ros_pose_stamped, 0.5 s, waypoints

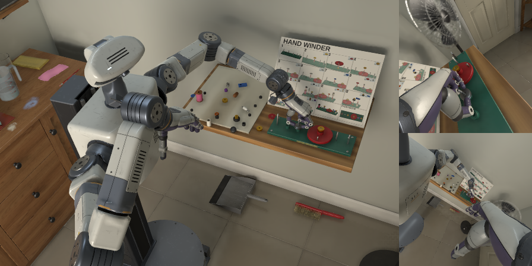R 299 -118 458, -1 0 -100, 18 98 0, 96, tips 15 -12 123, 21 106 124, 4 106 125, -13 107 122, -28 104 102. L 539 460 33, 3 -9 -100, -99 10 -4, 14, tips 17 -26 106, 17 -65 108, 6 -44 67, -10 -42 60, -22 -41 54. Base. Camera 680 -744 1186, -32 64 -70, 93 36 -9
right_pose: {position: {x: 0.2991, y: -0.1179, z: 0.4578}, orientation: {x: -0.093, y: -0.996, z: 0.001, w: 0.003}}
right_gripper: {position: 0.0960}
right_thumb: {thumb_x: 0.0150, thumb_y: -0.0120, thumb_z: 0.1231}
right_index: {index_x: 0.0211, index_y: 0.1056, index_z: 0.1242}
right_middle: {middle_x: 0.0040, middle_y: 0.1063, middle_z: 0.1253}
right_ring: {ring_x: -0.0125, ring_y: 0.1067, ring_z: 0.1216}
right_little: {little_x: -0.0281, little_y: 0.1044, little_z: 0.1022}
left_pose: {position: {x: 0.5389, y: 0.4602, z: 0.0328}, orientation: {x: 0.669, y: -0.742, z: 0.045, w: 0.018}}
left_gripper: {position: 0.0135}
left_thumb: {thumb_x: 0.0169, thumb_y: -0.0261, thumb_z: 0.1063}
left_index: {index_x: 0.0175, index_y: -0.0649, index_z: 0.1077}
left_middle: {middle_x: 0.0063, middle_y: -0.0444, middle_z: 0.0672}
left_ring: {ring_x: -0.0097, ring_y: -0.0418, ring_z: 0.0596}
left_little: {little_x: -0.0217, little_y: -0.0407, little_z: 0.0541}
base: {forward: 0.0000, left: 0.0000, turn_left: 0.000}

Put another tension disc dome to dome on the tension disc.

right_thumb: {thumb_x: 0.0149, thumb_y: -0.0120, thumb_z: 0.1231}
left_pose: {position: {x: 0.5389, y: 0.4602, z: 0.0322}, orientation: {x: 0.669, y: -0.742, z: 0.044, w: 0.018}}
left_gripper: {position: 0.0192}
left_thumb: {thumb_x: 0.0169, thumb_y: -0.0230, thumb_z: 0.1063}
left_index: {index_x: 0.0165, index_y: -0.0707, index_z: 0.1078}
left_middle: {middle_x: 0.0063, middle_y: -0.0444, middle_z: 0.0682}
left_ring: {ring_x: -0.0097, ring_y: -0.0418, ring_z: 0.0606}
left_little: {little_x: -0.0217, little_y: -0.0407, little_z: 0.0551}
base: {forward: 0.0000, left: -0.0001, turn_left: 0.000}
